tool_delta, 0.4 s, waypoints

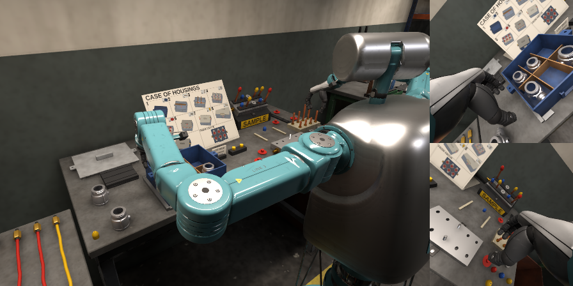R 459 431 1154, 0 100 -1, -56 1 83, 45, tips 15 16 124, 21 77 126, 4 76 125. L -196 457 693, 0 100 0, 48 0 -87, 59, tips 15 -10 124, 21 -83 126, 4 -83 125. Base. Camera 1463, 0 47 88, 100 0 0

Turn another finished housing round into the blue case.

R500500500500500500501t500500500i500500500m500500500 L457512506500500450500t500500500i500500500m500500500 B500500500
